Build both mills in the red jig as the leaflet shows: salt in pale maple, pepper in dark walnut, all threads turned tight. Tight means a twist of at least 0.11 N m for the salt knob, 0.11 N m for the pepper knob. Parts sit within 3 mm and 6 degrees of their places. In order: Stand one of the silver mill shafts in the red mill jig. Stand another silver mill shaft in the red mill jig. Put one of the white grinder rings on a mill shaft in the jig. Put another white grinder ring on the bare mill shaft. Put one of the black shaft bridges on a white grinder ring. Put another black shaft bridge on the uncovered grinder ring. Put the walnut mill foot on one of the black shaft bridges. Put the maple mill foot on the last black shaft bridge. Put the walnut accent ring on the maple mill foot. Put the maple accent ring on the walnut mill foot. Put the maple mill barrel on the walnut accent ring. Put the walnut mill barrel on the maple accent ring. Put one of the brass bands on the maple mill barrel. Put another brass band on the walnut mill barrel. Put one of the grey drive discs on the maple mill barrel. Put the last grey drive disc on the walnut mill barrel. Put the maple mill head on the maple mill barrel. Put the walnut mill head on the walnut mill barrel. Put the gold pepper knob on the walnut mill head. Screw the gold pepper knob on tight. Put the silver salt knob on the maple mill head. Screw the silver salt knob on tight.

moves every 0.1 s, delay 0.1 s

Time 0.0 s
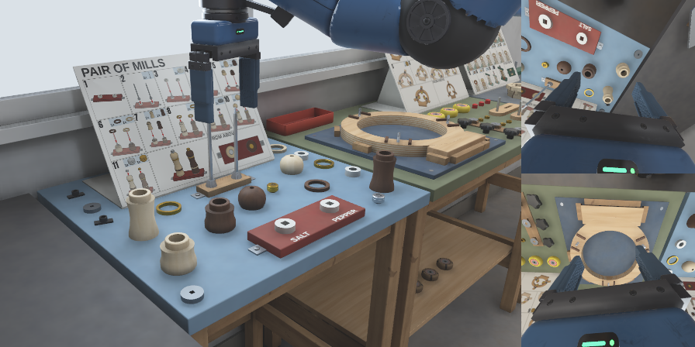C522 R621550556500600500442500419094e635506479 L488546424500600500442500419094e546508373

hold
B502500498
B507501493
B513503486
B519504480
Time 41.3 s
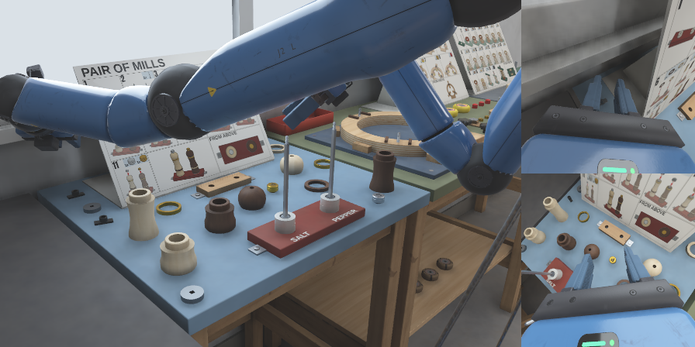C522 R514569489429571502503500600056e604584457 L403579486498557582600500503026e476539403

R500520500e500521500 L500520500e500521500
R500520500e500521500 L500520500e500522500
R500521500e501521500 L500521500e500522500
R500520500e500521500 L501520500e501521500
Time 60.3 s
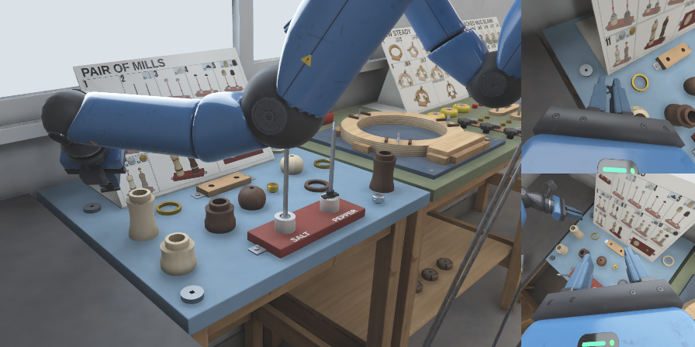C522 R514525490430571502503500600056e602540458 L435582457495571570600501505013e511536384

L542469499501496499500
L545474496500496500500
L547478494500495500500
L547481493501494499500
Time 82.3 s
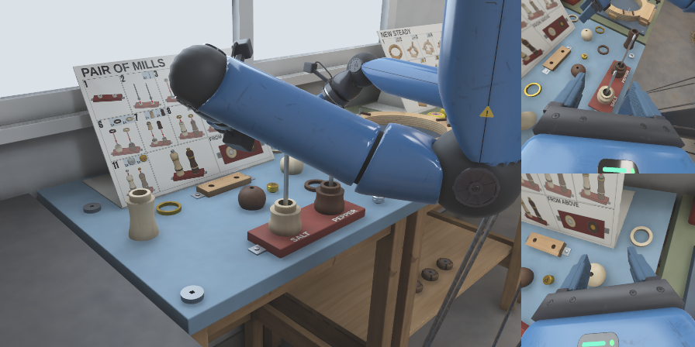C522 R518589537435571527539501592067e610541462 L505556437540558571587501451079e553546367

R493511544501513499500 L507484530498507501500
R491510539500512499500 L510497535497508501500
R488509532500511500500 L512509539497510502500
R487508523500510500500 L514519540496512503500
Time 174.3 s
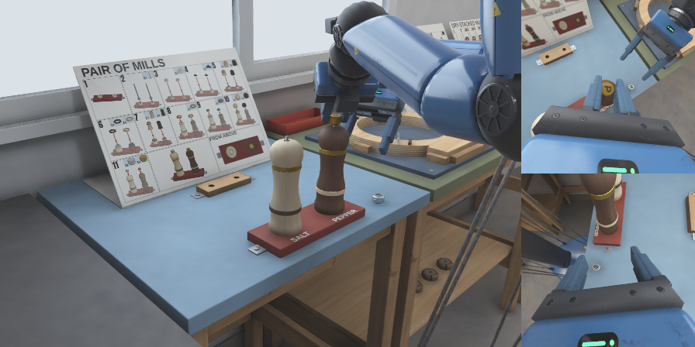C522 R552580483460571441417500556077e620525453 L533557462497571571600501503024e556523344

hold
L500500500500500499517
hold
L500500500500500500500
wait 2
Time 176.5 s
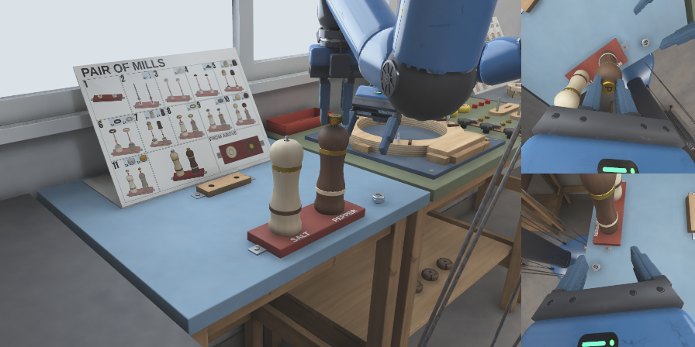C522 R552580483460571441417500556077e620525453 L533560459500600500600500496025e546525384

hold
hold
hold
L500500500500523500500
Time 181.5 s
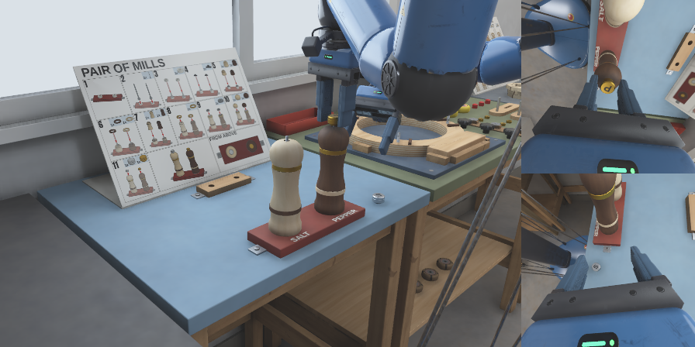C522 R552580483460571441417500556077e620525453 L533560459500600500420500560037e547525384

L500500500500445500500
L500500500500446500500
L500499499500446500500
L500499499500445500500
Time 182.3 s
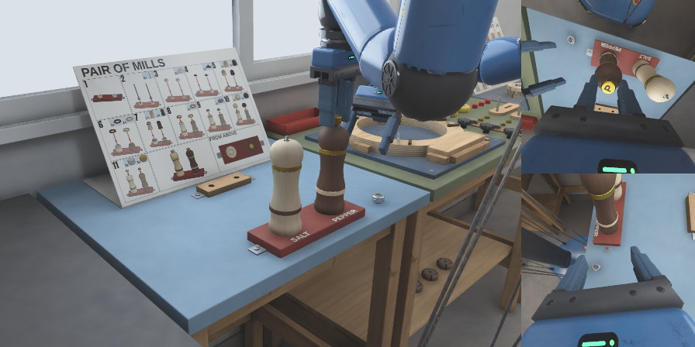C522 R552580483460571441417500556077e620525453 L533560459500600500448500415037e547525384

L500500500500445500500
L500500500500445500500
L500499500500445500500
L500499500500445500500
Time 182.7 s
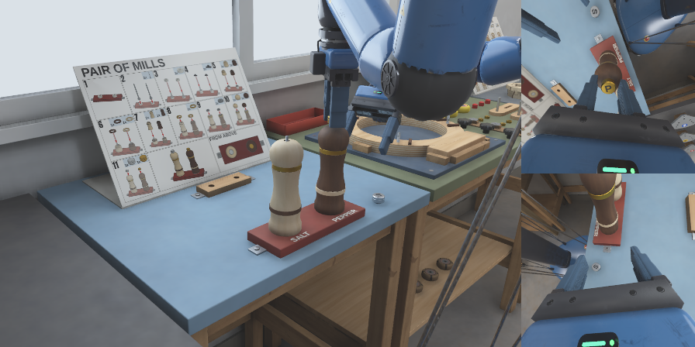C522 R552580483460571441417500556077e620525453 L533560459500600500528500404037e546525384

L500500500500446500500
L500500500500446500500
L500500499500445500500
L500500500500449500477
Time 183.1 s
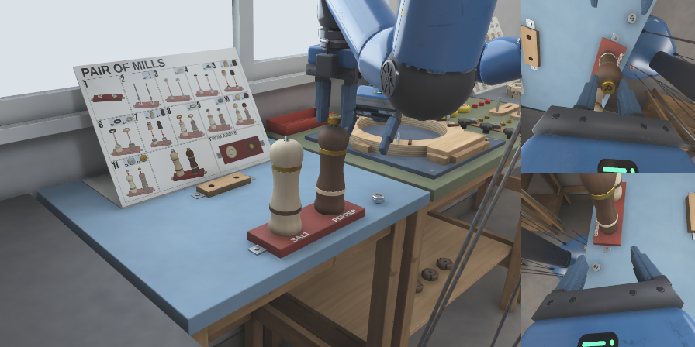C522 R552580483460571441417500556077e620525453 L533560459500600500590500456037e546525384

L500500500500467500500
L501499500500486501500
hold
hold
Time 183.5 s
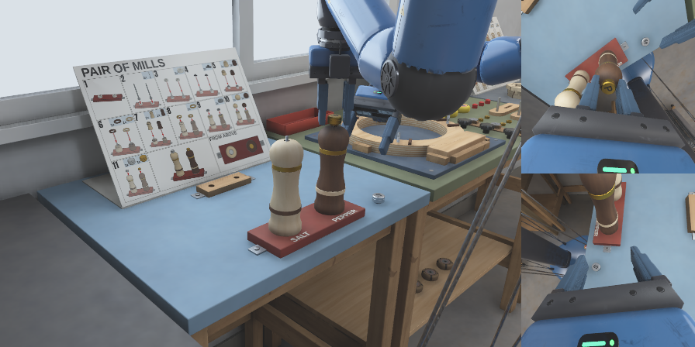C522 R552580483460571441417500556077e620525453 L533560459500600500600500496024e547525384

hold
L500500500500523500500
L500500500500546499500
L500500500500554499500
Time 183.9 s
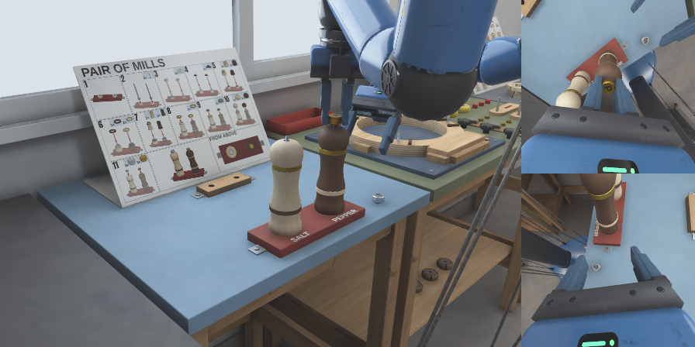C522 R552580483460571441417500556077e620525453 L533560459500600500596500472024e547525384

L500500500500554500500
L500500499500555500500
L500500499500555500500
L500500500500554500500
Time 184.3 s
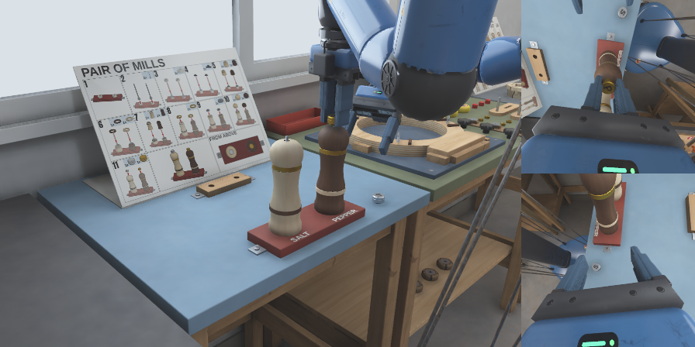C522 R552580483460571441417500556077e620525453 L533560459500600500544500410024e547525384

L500500500500555500500
L500500500500555500500
L500500500500554500500
L500500500500554500500
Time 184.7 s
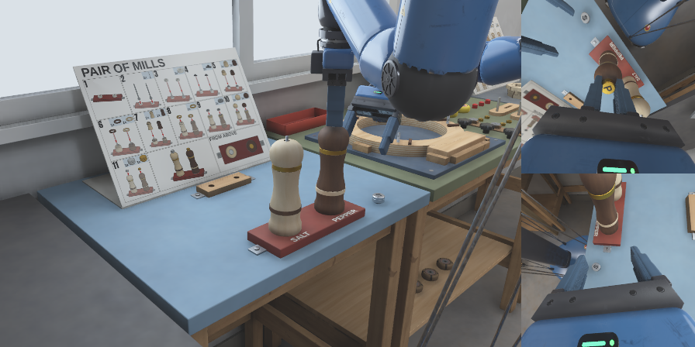C522 R552580483460571441417500556077e620525453 L533560459500600500464500407024e547525384

L500500500500555500500
L500500500500555500500
L500500500500555500500
L500500500500555500500
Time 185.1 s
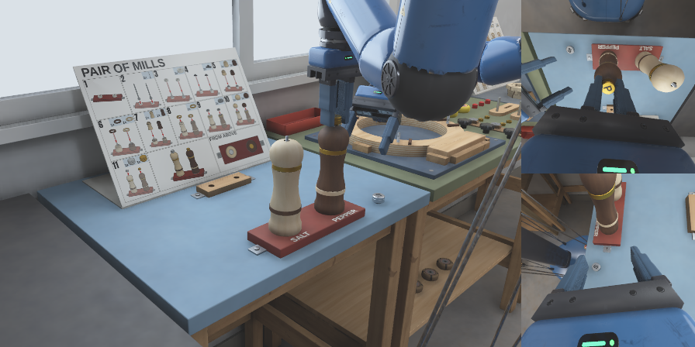C522 R552580483460571441417500556077e620525453 L533560459500600500407500464024e547525384

L500500500500555500500
L500500500500555500500
L500500500500554500500
L500500500500554500500
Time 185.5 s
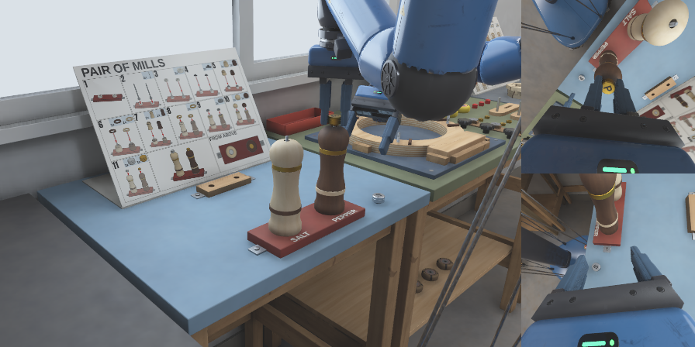C522 R552580483460571441417500556077e620525453 L533560459500600500411500545024e546525384

L500500500500555500500
L500500500500555500500
L500500500501554500500
L500500500501555500500
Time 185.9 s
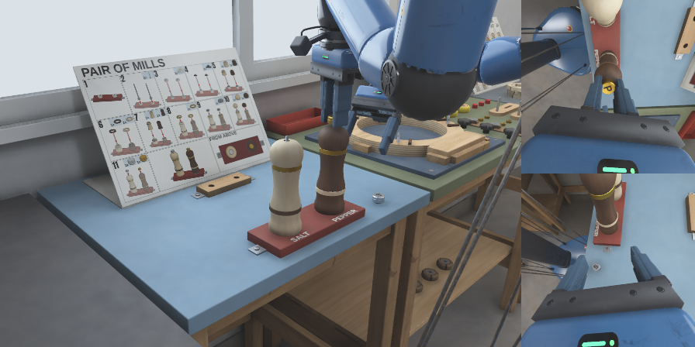C522 R552580483460571441417500556077e620525453 L533560459500600500473500596024e546525384

L500500500500555500500
L500500500500555500500
L500500500500555500500
L500500500500554500500
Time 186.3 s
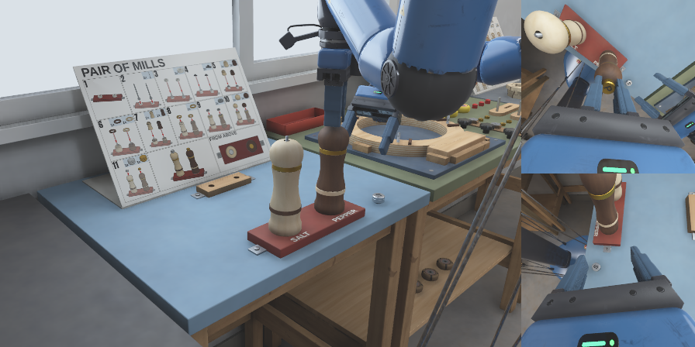C522 R552580483460571441417500556077e620525453 L533560459500600500554500584024e546525384

L501500500500551500513
L500500500500533500500
L500500500500514500500
hold
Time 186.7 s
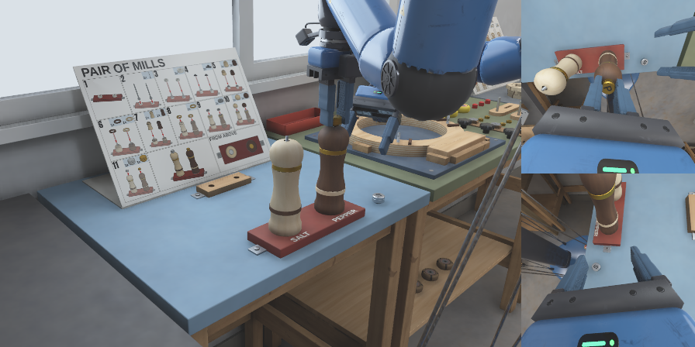C522 R552580483460571441417500556077e620525453 L533560459500600500592500539030e546525384

hold
hold
L500500500501477500500
L500500500501454500500
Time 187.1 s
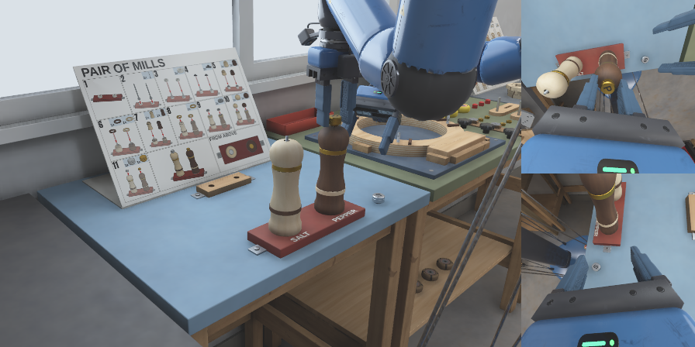C522 R552580483460571441417500556077e620525453 L533560459500600500591500542037e547525384

L500499499500446500500
L500499499500445500500
L500500500500445500500
L500500500500445500500
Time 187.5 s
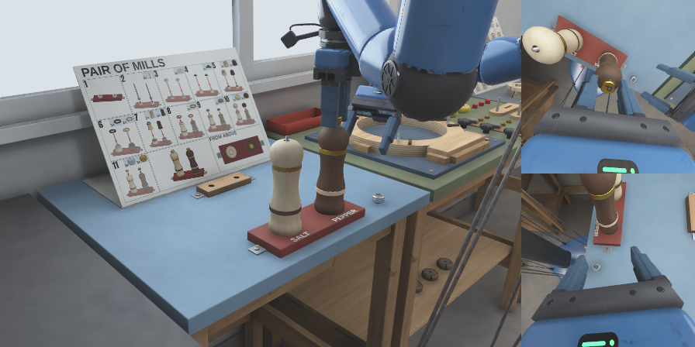C522 R552580483460571441417500556077e620525453 L533560459500600500532500595037e547525384

L500500500500445500500
L500500500500446500500
L500500500500446500500
L500499500500445500500
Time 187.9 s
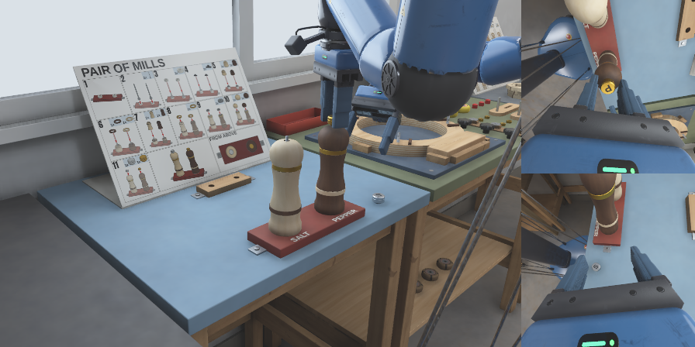C522 R552580483460571441417500556077e620525453 L533560459500600500451500587037e547525384

L501499500500445500500
L501500500500445500500
L500500500500445500500
L500500500500446500500
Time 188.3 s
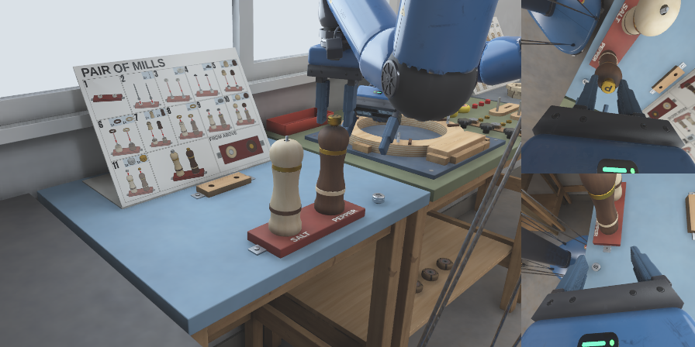C522 R552580483460571441417500556077e620525453 L533560459500600500402500522037e547525384

L500500500500446500500
L500500500500445500500
L500499500501445500500
L500499499501446500500
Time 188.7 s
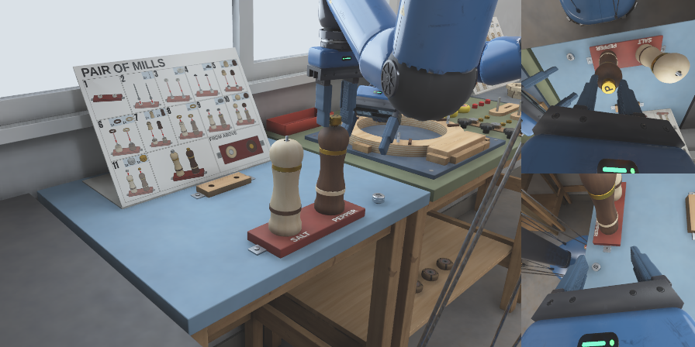C522 R552580483460571441417500556077e620525453 L533560459500600500418500443037e547525384

L500500499500445500500
L500500500500445499500
L500500500500446500500
L500500500500446500500
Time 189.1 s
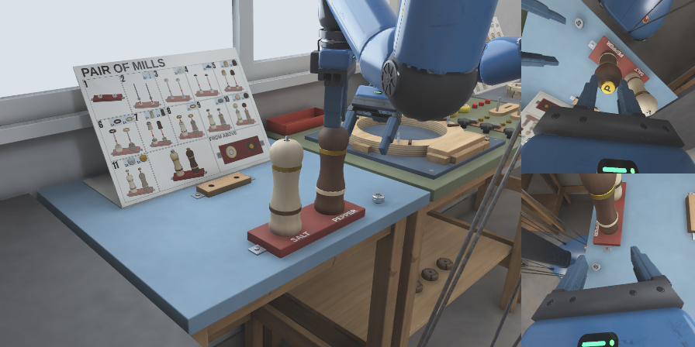C522 R552580483460571441417500556077e620525453 L533560459500600500487500401037e547525384

L500500500500445500500
L500499500500445500500
L500499500500446500500
L500500500500446500500
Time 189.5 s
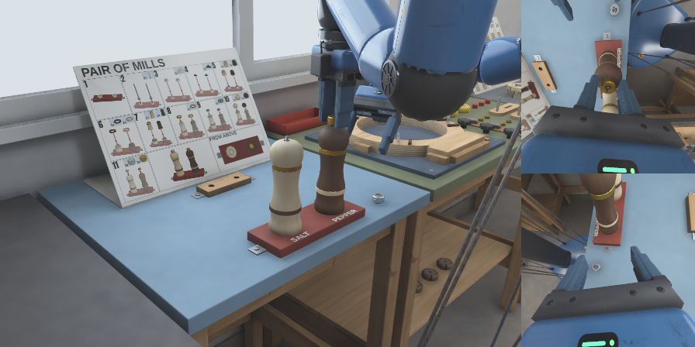C522 R552580483460571441417500556077e620525453 L533560459500600500564500423037e546525384

L500500500500445500500
L500500500500449500478
L500500500500467500500
L501500500500486500500
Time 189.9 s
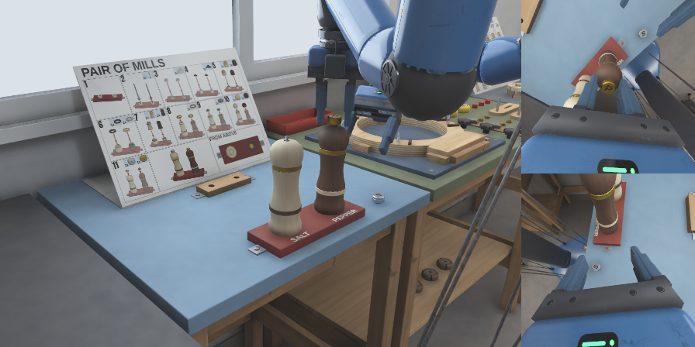C522 R552580483460571441417500556077e620525453 L533560459500600500599500489037e546525384

hold
L500499499500499501500
hold
hold
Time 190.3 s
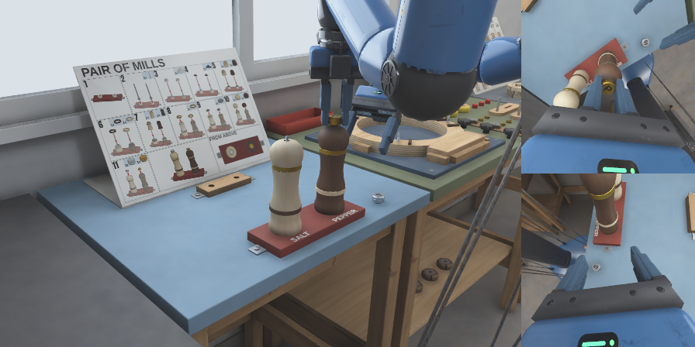C522 R552580483460571441417500556077e620525453 L533560459500600500600500497024e547525384

L500500500
hold
L500499500500502500500
L500499500500519500500
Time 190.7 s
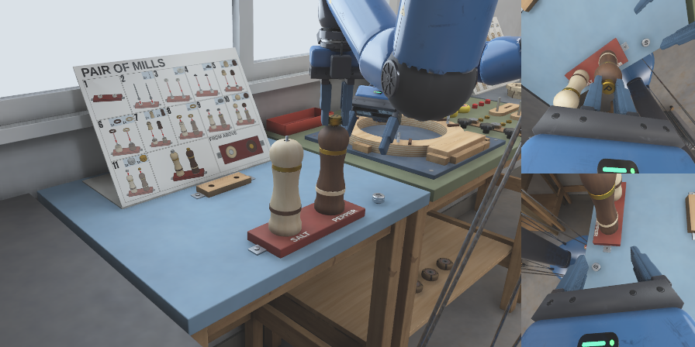C522 R552580483460571441417500556077e620525453 L533560459500600500600500496024e547525384

L500500500500540500500
L500500500500552500500
L500500500500555500500
L500500500500554500500
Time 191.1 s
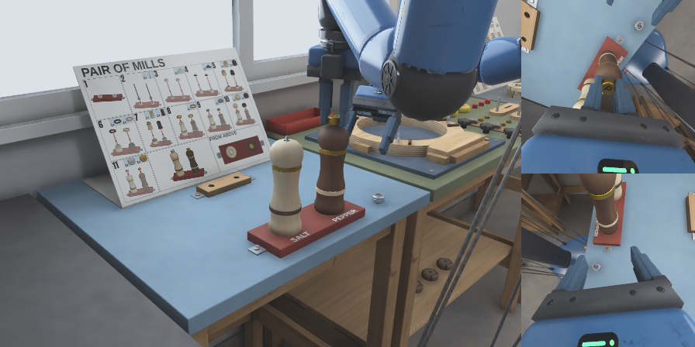C522 R552580483460571441417500556077e620525453 L533560459500600500579500439024e547525384

L500500500500554500500
L500500500500555500500
L500500500500555500500
L500500500500554500500
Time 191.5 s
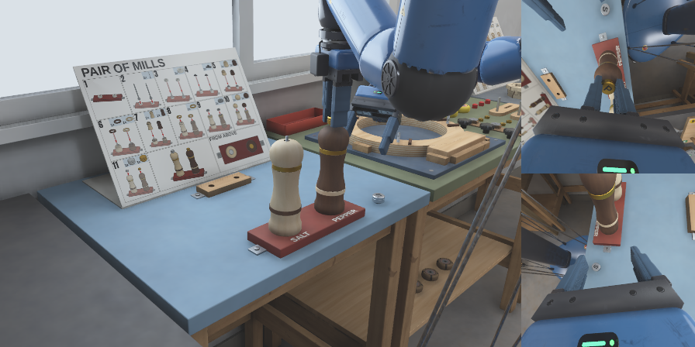C522 R552580483460571441417500556077e620525453 L533560459500600500509500400024e547525384

L500500500500555500500
L500500500500555500500
L500500500500555500500
L500500500500555500500
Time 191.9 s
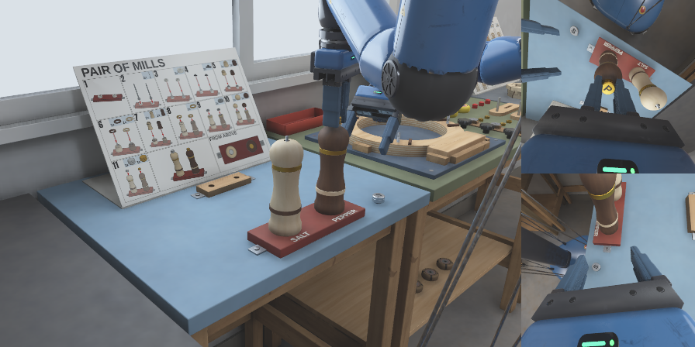C522 R552580483460571441417500556077e620525453 L533560459500600500432500427024e547525384

L500500500500554500500
L500500500500554500500
L500500500500555500500
L500500500500555500500
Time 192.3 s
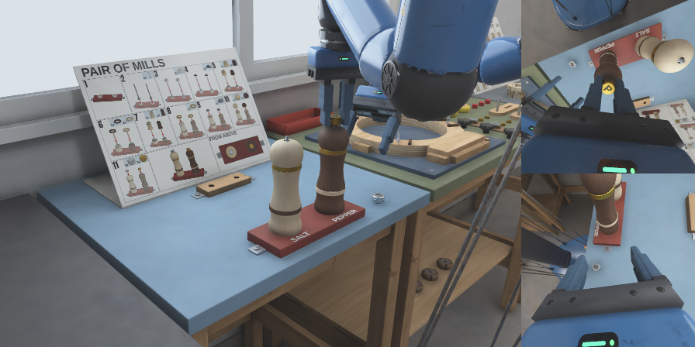C522 R552580483460571441417500556077e620525453 L533560459500600500400500500024e547525384

L500500500500555500500
L500500500500555500500
L500500500500555500500
L500500500500554500500
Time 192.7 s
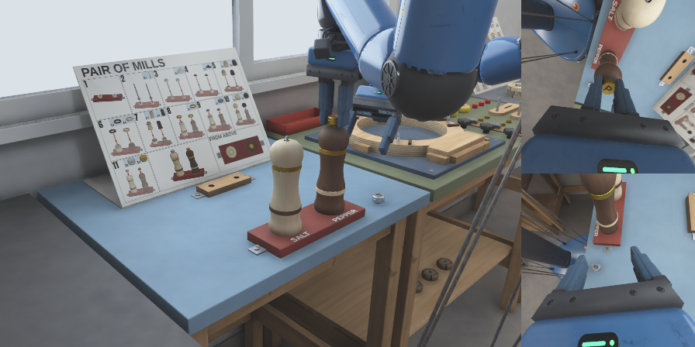C522 R552580483460571441417500556077e620525453 L533560459500600500433500575024e546525384

L500500500500554500500
L500500500500555500500
L500499500500555500500
L500499500501554500500
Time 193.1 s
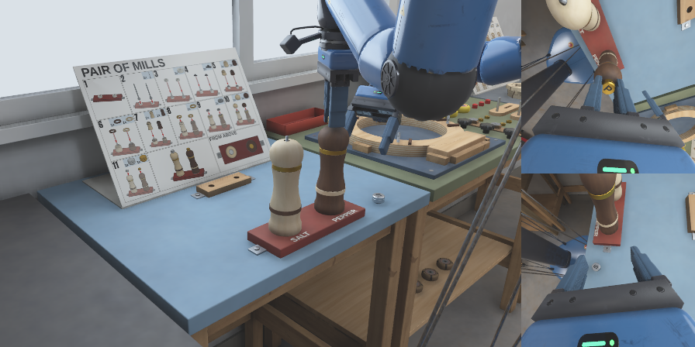C522 R552580483460571441417500556077e620525453 L533560459500600500510500599024e546525384

L500500500501555500500
L500500500500555500500
L501499500500553500513
L501499500500537500500
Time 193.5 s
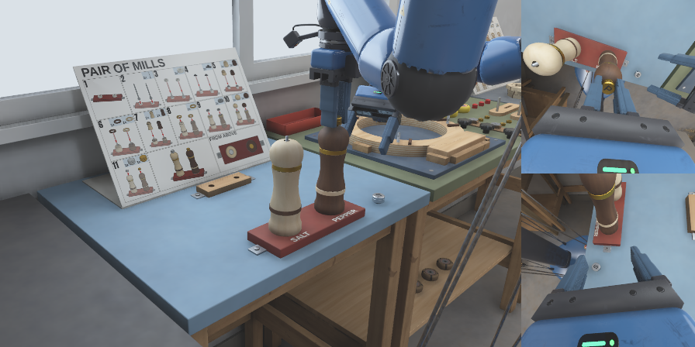C522 R552580483460571441417500556077e620525453 L533560459500600500580500560024e546525384

L500499500500517500500
L500500500500505500500
L500500499
hold
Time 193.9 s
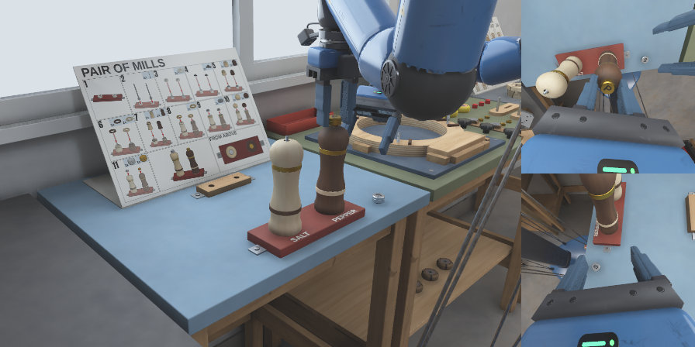C522 R552580483460571441417500556077e620525453 L533560459500600500593500538037e547525384

hold
L500500500500477500500
L500500500500454500500
L500500500500446500500
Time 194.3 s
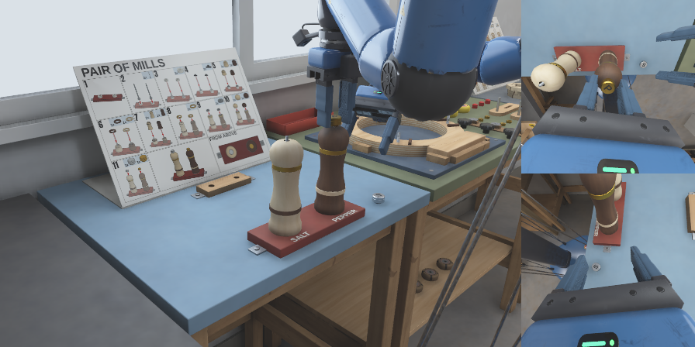C522 R552580483460571441417500556077e620525453 L533560459500600500575500567037e546525384

L500500500500445500500
L500500500500445500500
L500499500500446500500
L500499500500446500500
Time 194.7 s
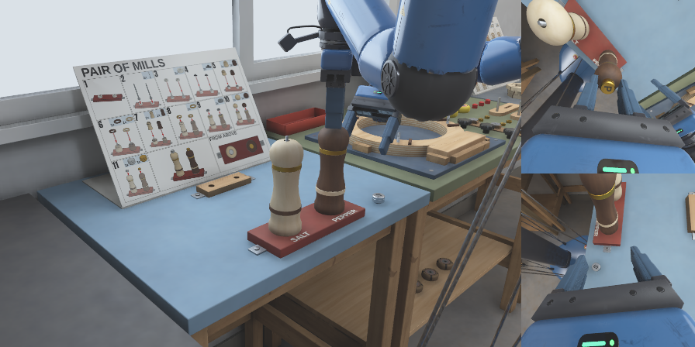C522 R552580483460571441417500556077e620525453 L533560459500600500501500600037e546525384

L500500500500446500500
L500500500500445500500
L500500500500445500500
L500500500500445500500
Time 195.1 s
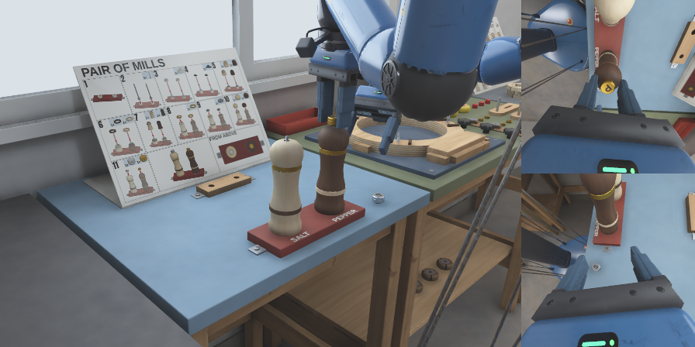C522 R552580483460571441417500556077e620525453 L533560459500600500427500568037e547525384

L501500499499445500500
L501500499499446500500
L500499500500446500500
L500499500500445500500
